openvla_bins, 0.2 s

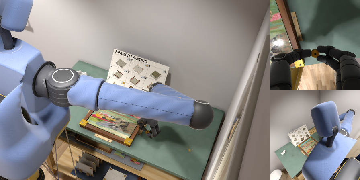R 77 261 1859, -4 72 70, 78 46 -43, 14, tips 0 -21 158, 15 14 160, -15 16 160. Base. Camera 1571, 5 -72 -70

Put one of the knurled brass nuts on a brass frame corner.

120 132 124 128 118 120 0 128 128 128 128 128 128 128 128 128 128 128 128
